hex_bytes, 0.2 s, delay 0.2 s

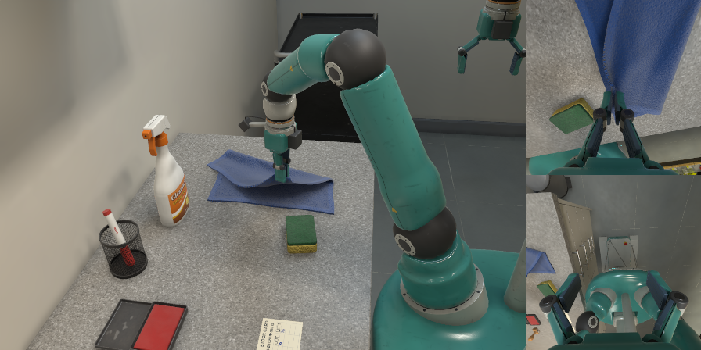R 474 427 968, 0 100 0, 98 0 -21, 96. L 12 641 913, 0 100 0, 51 0 86, 4. Camera 728, -3 57 82, 100 5 0

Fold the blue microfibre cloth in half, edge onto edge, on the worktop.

8008008008008008000007927E3778800807635FFF
